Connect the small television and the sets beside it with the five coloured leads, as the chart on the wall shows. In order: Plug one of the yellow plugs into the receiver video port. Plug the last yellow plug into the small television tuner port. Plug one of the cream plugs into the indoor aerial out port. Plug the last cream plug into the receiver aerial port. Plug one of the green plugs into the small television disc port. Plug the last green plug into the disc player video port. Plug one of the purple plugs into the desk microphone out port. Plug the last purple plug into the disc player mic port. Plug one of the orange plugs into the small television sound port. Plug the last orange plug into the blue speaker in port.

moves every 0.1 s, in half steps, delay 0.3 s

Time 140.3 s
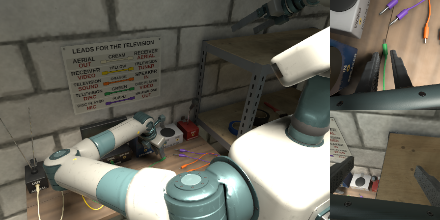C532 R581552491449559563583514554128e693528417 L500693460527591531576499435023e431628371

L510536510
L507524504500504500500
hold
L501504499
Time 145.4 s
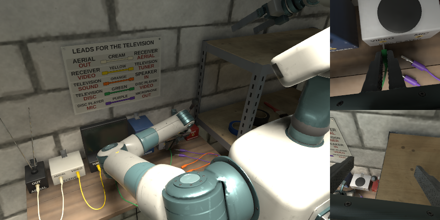C532 R581552491449559563583514554128e693527417 L509697478479590539588500548011e461641394

L489496514
L488496516
L488496516
L488496519
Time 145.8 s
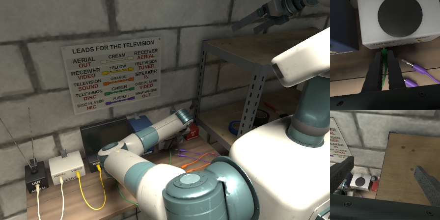C532 R581552491449559563583514554128e693527416 L509697479479590538588501548011e462640395

L488496519
L490496513
L494496503
L499496499
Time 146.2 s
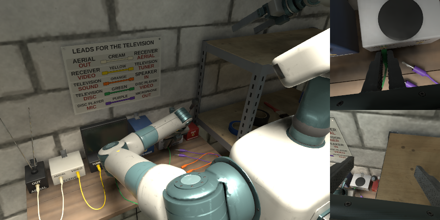C532 R582551490449559563583514554128e693527417 L508697480479591537588501548011e462640395

L499496496
hold
hold
hold
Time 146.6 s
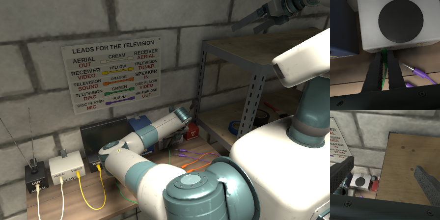C532 R581552491449559563583514554128e693527417 L507697481479590537588501548011e462640395

L499496496501500501519
hold
hold
hold
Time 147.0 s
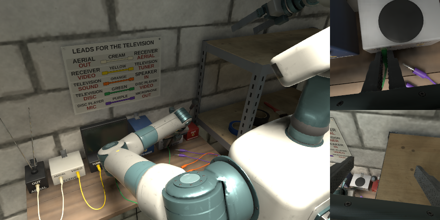C532 R581552491449559563583514554128e693527417 L507697481479590538588500548011e462640395

L500498497
L501490496
L504478493
L505456489500494500500
L508436483500486500500
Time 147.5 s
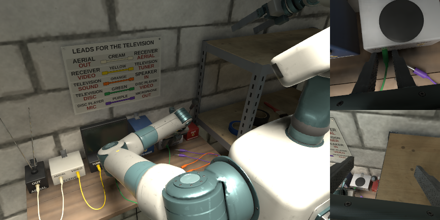C532 R581552491449559563583514554128e693527417 L507697481478590539588501548030e462640395

L515432481500474500500e516462529
L525440483500464500500e528450541
L538462487500458500500e548450551
L548480493501452501500e566456555
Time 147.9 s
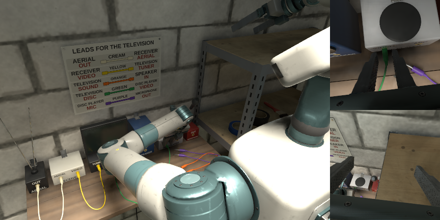C532 R581552491449559563583514554128e693527417 L508692480478590538587501550030e462638396

L558494498500450500500e579460557
L561500500501450501500e589464555
L562504499500450500500e591464552
L564506500501450501500e596466548
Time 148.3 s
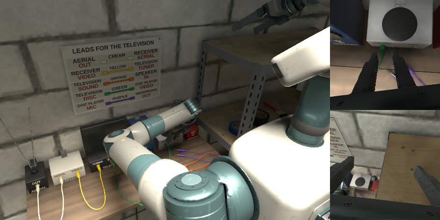C532 R581552491449559563583514554128e693527417 L513685478471590533575500566030e467631403

L562506499500450500500e598466545
L564506500500450500500e601466539
L557514499500452500500e597472532
L548524496501456501500e585476524
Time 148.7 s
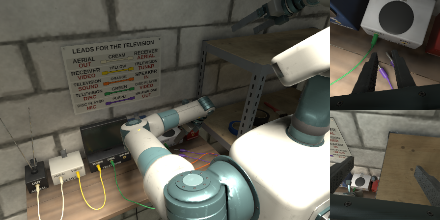C532 R581552491449559563583514554128e693527416 L522686479462589524555501584030e480626411

L531530494501464501500
L517530494503474500500
L506522497501484499500
hold
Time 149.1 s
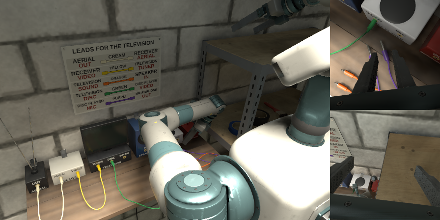C532 R581552491449559563583514554128e693527416 L532688479457589513532501595030e495621416

hold
L500500497
hold
hold
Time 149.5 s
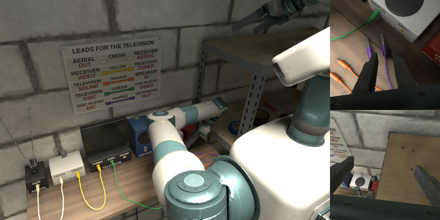C532 R581552491449559563583514554128e693527416 L534692479456589509520500598030e500622417

L496506496500498500495
L490516499500496500500
L482534499500494500500
L477546500501492499500
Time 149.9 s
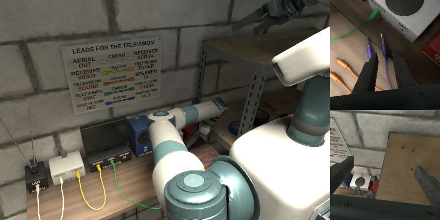C532 R581552491449559563583514554128e693527416 L534693479456589509520500598030e500622417

L475550500501492499500
L476546502501492499500
L482534499
L487522499
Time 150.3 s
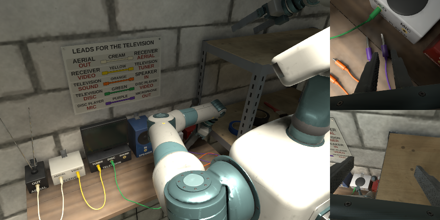C532 R581552491449559563583514554128e693527416 L532697479456589507517501598025e500624417

hold
hold
hold
L499498496500500500475
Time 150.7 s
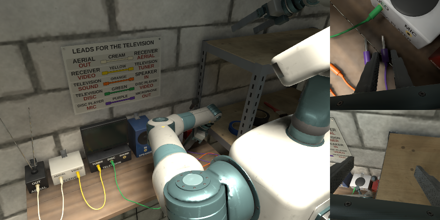C532 R581552491449559563583514554128e693527416 L529703480456590506514500599025e500627415

hold
hold
L500498497
hold
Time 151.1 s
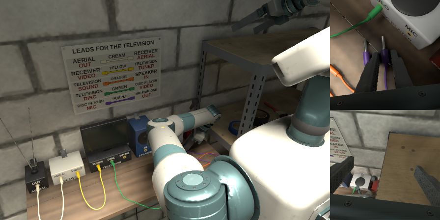C532 R581552491449559563583514554128e693527416 L529704480456590506514500599016e500628415

hold
L500486497
L501472496501502501500
L501446496501508501500
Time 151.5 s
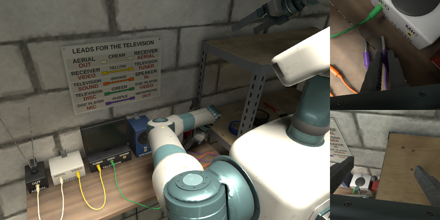C532 R581552491449559563583514554128e693527416 L529704480456590506514500599013e500628415

L504428496500516500500
L513428501500528500500
L523440505499540499500
L537462513500548500500
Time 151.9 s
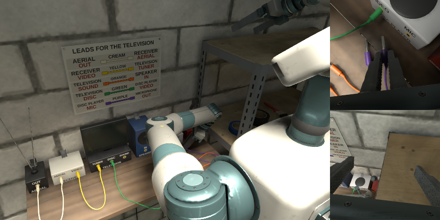C532 R581552491449559563583514554128e693527417 L529700479456589508516500599013e499626416

L548480519500552500500
L556492523500552500500
L561496526500552500500
L561500526500552500500
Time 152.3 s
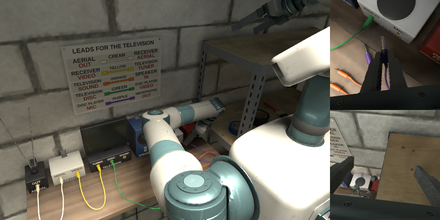C532 R581552491449559563583514554128e693527416 L533691481458589516536500593013e495620417

L560500524501554499500
L560500524501554499500
L558502526503554500500
L547514529504552501500
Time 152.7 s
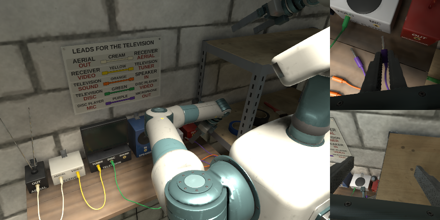C532 R581552491449559563583514554128e693527416 L542691485464589526560501580013e497618418

L534526531504548501500
L516532529504538501500
L505532524503528500500
L497522514503516500500
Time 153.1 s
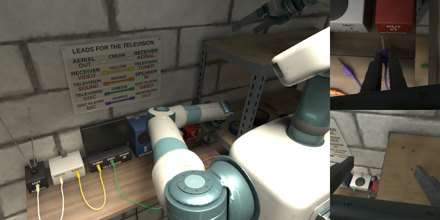C532 R581552491449559563583514554128e693527416 L550692490472589536580500560013e499617418

hold
hold
hold
hold
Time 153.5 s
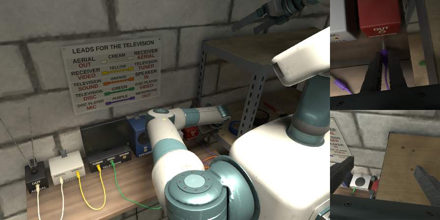C532 R581552491449559563583514554128e693527417 L551697494478588541588500548013e498619418

hold
L499498499
L497498503
L494496506
L493496510
L492496511
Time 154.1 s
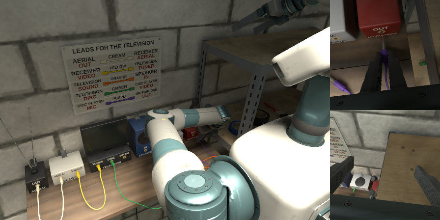C532 R581552491449559563583514554128e693527416 L551697494478588542588500547013e498620417

L492498511
L492498511
L492496511
L492496511
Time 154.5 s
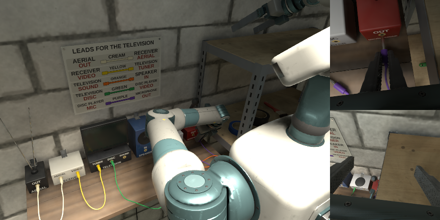C532 R581552491449559563583514554128e693527416 L550697495478588542588500547013e498620417

L492496511
L490496513
L490496513
L489496514
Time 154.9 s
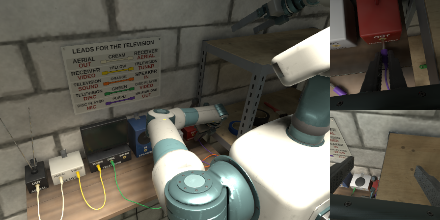C532 R581552491449559563583514554128e693527416 L549697498478588541588500548013e499620418

L489496517
L488496516
L489496517
L486496520
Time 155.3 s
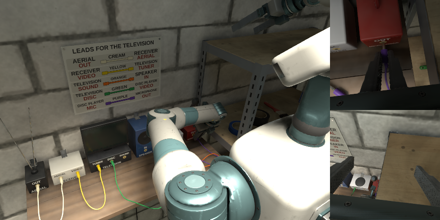C532 R581552490449559563583514554128e693527416 L548697499478589541588500548013e499619418

L483496523
L483496526
L483496526
L489496517
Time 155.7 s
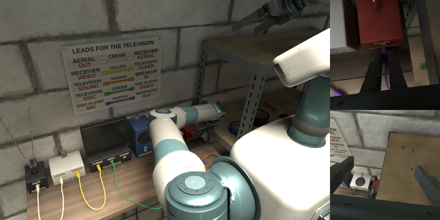C532 R582551490449559563583514554128e693527417 L548697500479589540588500548013e500619418

L499498499500500500500
L500498494501500501500
hold
hold
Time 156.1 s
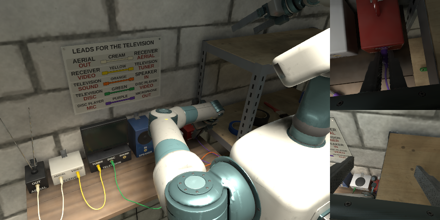C532 R581552491449559563583514554128e693527417 L547697502479589540588500548013e501619418

hold
hold
L501498496503500500516
L500496497504500501500
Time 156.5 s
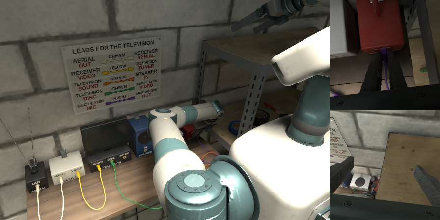C532 R581552491449559563583514554128e693527417 L547697502478589540588500548013e500619418

L499496496
hold
hold
L500488494
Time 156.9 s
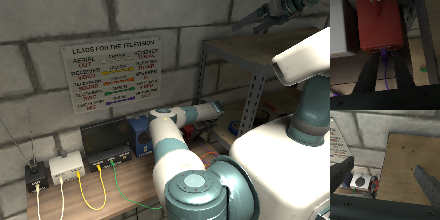C532 R581552491449559563583514554128e693527416 L547697502478589541588500548029e500619418

L501476493
L503452486500494500500
L504432479500486500500
L498430465500472500500
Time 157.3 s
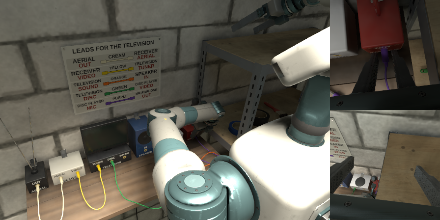C532 R581552491449559563583514554128e693527416 L547697502478588541588500548029e500619418

L491442449499460499500
L479464432499452499500
L469484423499448499500
L462498416499446499500
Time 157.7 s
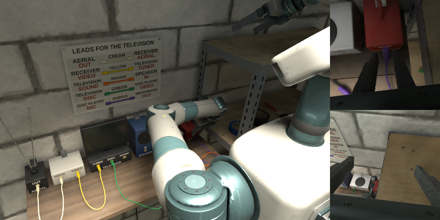C532 R581552491449559563583514554128e693527416 L547689500476588540585499553029e499615419

L460504412499446499500
L459506410497446500500
L460508409497446500500
L466516414497446500500e487518493
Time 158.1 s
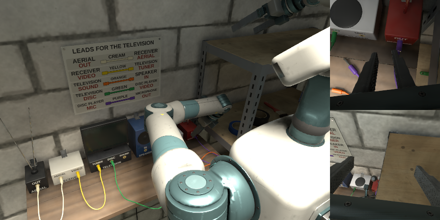C532 R581552491449559563583514554128e693527416 L544685489467589532569499573029e497614418

L469524426497448500500e494508497
L478530445497456500500e501506499
L487534465499468499500
L494526480499480499500
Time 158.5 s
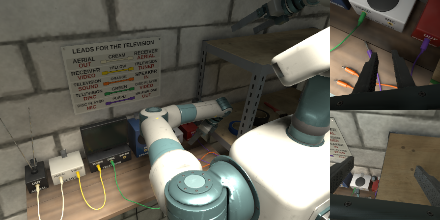C532 R581552491449559563583514554128e693527417 L538687476460589521546499589029e493618417

hold
hold
hold
L499500496
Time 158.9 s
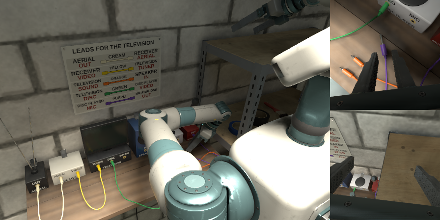C532 R581552491449559563583514554128e693527417 L535692470457590513527499596029e492619416

hold
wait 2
L496506499500498500496
L492516500500496500500
L482532502500494500500
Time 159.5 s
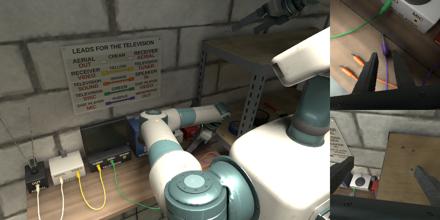C532 R581552491449559563583514554128e693527416 L535693469457590511525500597029e493620416

L476546505500492497500
L473550505500492497500
L477546503500492497500
L483534500
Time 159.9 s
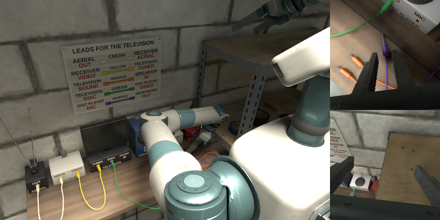C532 R581552491449559563583514554128e693527416 L534696470457590510523500597029e493621416

L489522500
L493512499
hold
hold
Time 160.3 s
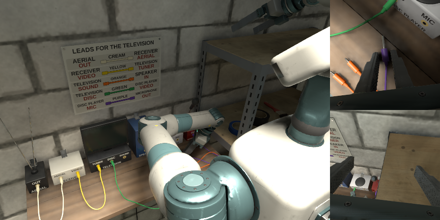C532 R581552491449559563583514554128e693527416 L530703470458590508520500598025e492625415

hold
L500498497500500500475
hold
hold
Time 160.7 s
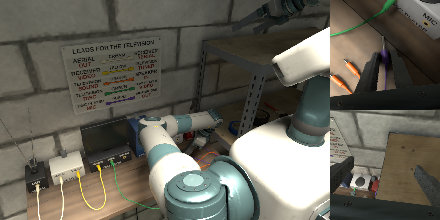C532 R581552491449559563583514554128e693527416 L530704471458590508519500598025e492626414

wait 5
L499498496
hold
hold
hold
L499486496
L499474496500502500500
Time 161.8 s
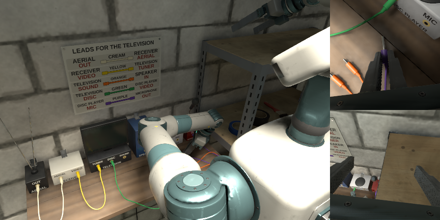C532 R581552491449559563583514554128e693527416 L530704470458590508519500598013e492626414

L499450499501508499500
L499432499500514500500
L499426504500526500500
L499436504500536500500
L499458510500544500500
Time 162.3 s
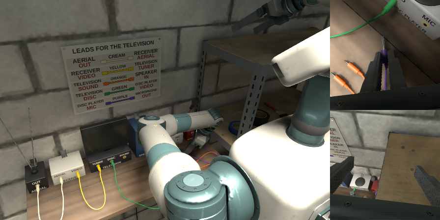C532 R581552491449559563583514554128e693527416 L530701470458590509521500598013e491625414

L499478513500548500500
L499490516500550500500
L500496517500550500500
L502500516500550500500
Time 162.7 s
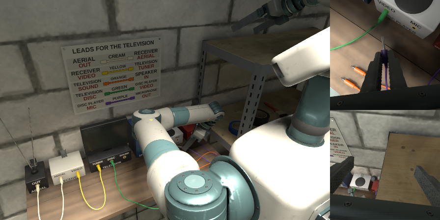C532 R581552491449559563583514554128e693527416 L530692471460590516536500593013e486618415

L502500516500550500500
L502502516501550499500
L500504517503550500500
L496516521503548500500
